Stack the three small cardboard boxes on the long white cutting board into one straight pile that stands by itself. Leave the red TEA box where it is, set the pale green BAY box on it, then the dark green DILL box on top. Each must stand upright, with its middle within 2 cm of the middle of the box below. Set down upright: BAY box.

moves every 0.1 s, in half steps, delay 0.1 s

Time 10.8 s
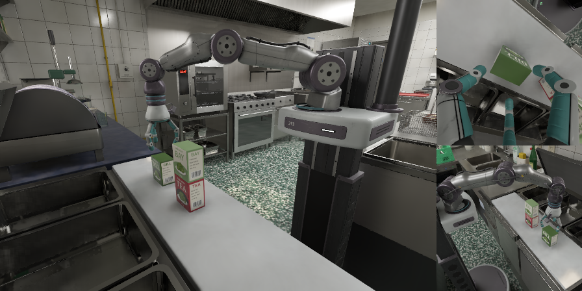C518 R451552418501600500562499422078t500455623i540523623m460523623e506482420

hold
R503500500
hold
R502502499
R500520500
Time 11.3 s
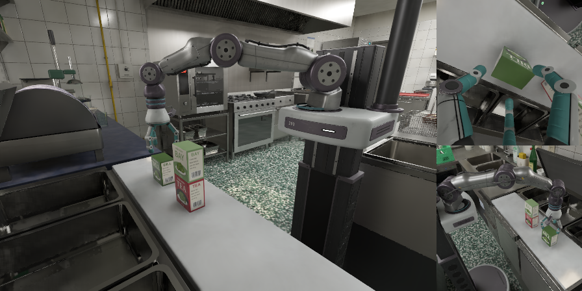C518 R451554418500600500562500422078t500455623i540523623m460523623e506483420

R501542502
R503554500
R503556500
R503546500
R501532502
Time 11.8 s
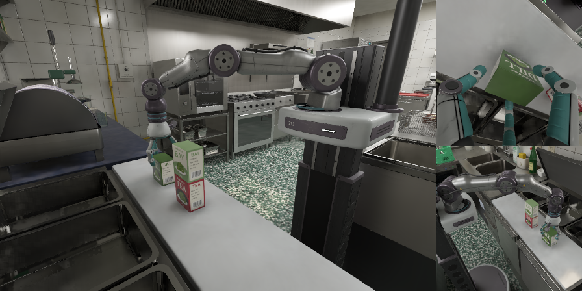C518 R451567418501600500562500422078t500455623i540523623m460523623e505491420

R501516502
hold
hold
hold
Rt500513500i489494500m510494500
hold
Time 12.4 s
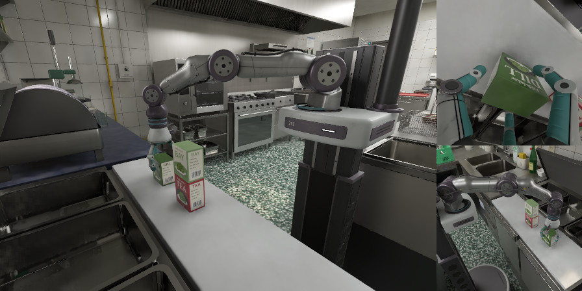C518 R451569418500600500562500422075t500456623i539522623m462522623e505493420

Rt500512500i489494500m510494500
Rt500504500i493496500m507496500
Rt500503499i496497499m505497499
Rt500507498i492495498m509495497
Rt500509498i489493497m512493497
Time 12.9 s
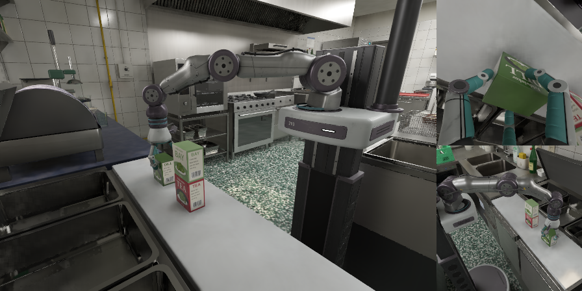C518 R451569418500600500562500422055t500467623i530517623m470517623e505493420

hold
hold
hold
R503470500
R502438499
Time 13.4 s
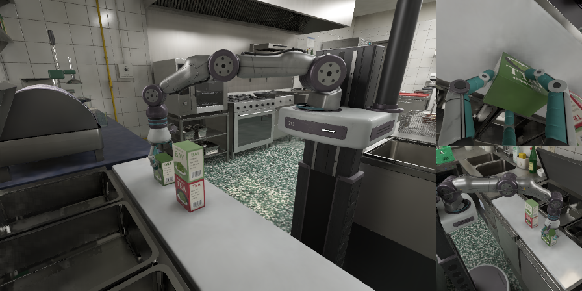C518 R451567418500600500562500422053t500468623i529517623m470517623e505491420

R506412495
R512396489
R518392481t500503499i489494497m511494497
R522394473500500500500i488493497m512494497
R529400464i489494497m511494497
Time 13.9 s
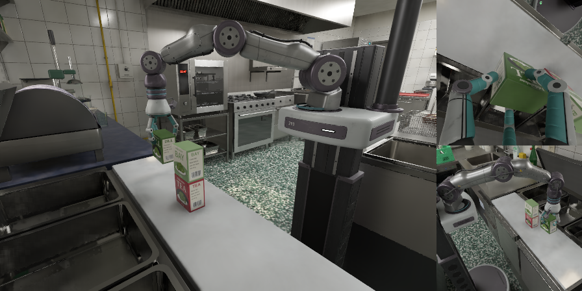C518 R454540414500600500562500422048t500474621i529517623m471517623e510471418

R537408454t500501500
R546418443
R552428435
R560442429
R561458425
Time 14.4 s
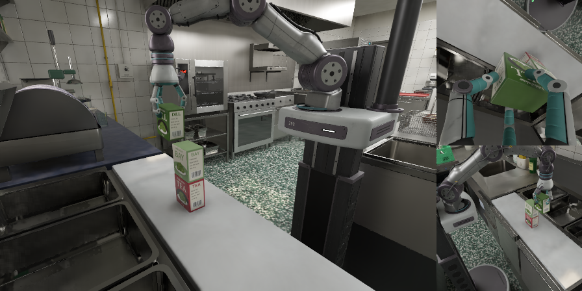C518 R467520398500600500562500422048t500475621i529517623m471517623e522452410

R560480426
R554500434
R537516454
R520522477500498500500
R508516493
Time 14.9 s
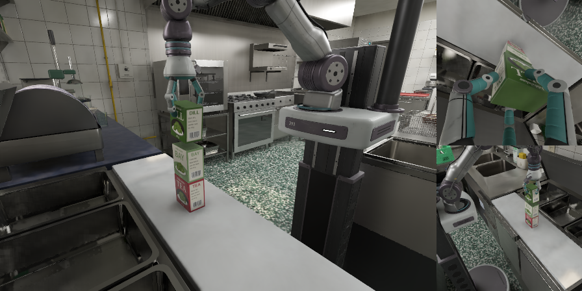C518 R479520384500600500562500422048t500475621i529517623m471517623e529446403

R503506500
hold
hold
R500508503500504500500
R498516504500506500500
R498516504
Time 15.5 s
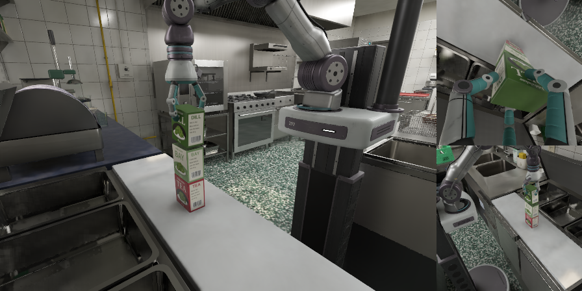C518 R479522383500600500561500421048t500475621i529517623m471517623e529447403

R500510503
hold
R501502502
hold
hold
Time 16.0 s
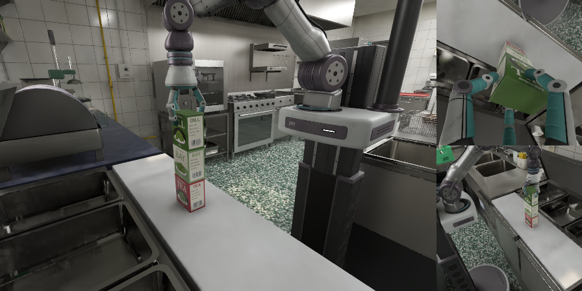C518 R479524384500600500561500420048t500475621i529517623m471517623e528447402

Ri492495498m508495498
Ri497498500m503498500
Rt500499500i501501500m499501500
Rt500496500i503502500m497502500
Rt500494500i504502500m496502500
Rt500482501i513507500m487507500
Rt500483501i511506500m489506500
Rt500486501i506504500m494504500
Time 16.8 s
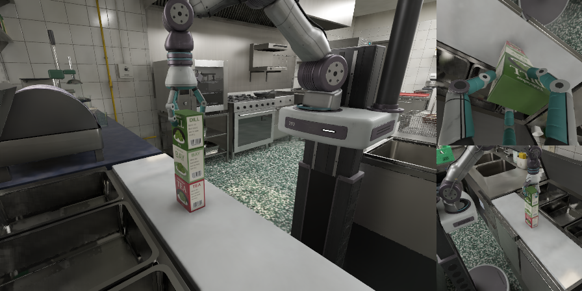C518 R479524384500600500561500421067t500464622i537521623m463521623e528447402

hold
hold
hold
hold
R500474503
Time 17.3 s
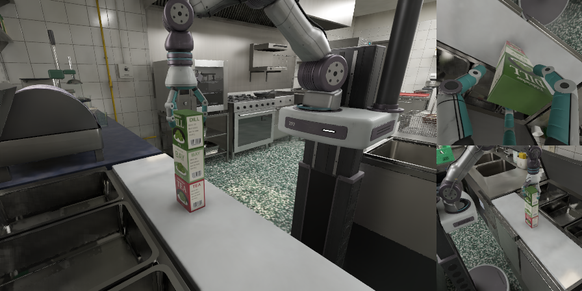C518 R479524384500600500561500421080t500454623i540523623m459523623e528447402

R500446503
R508424506
R518414508
R540418515
R557432522
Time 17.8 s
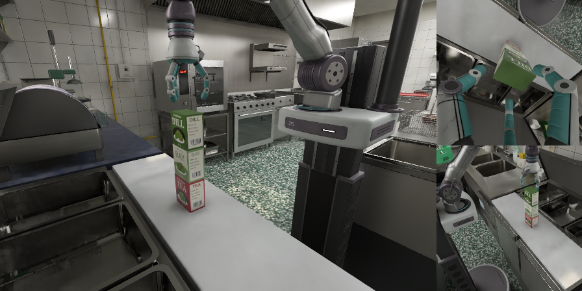C518 R484504386499600500561500421079t500454623i540523623m459523623e536440405

R560452522
R548470519
R526486512
R507496505
hold
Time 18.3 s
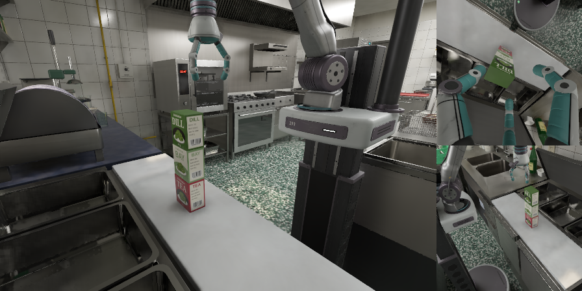C518 R493498389499600500561500421079t500454623i540523623m459523623e546433409

hold
hold
hold
hold
hold
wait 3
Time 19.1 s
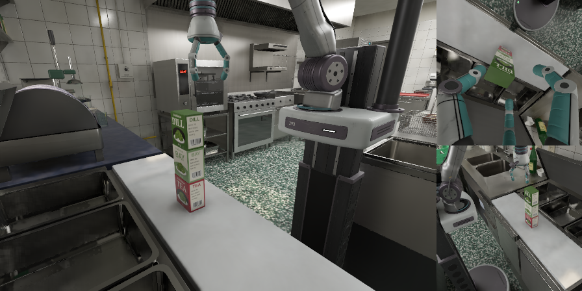C518 R493498389500600500561500421079t500454623i540523623m459523623e545433409

hold
hold
hold
hold
hold
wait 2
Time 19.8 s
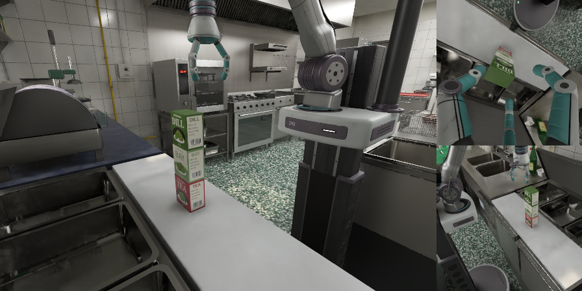C518 R493498389500600500561500421079t500454623i540523623m459523623e545433409

done
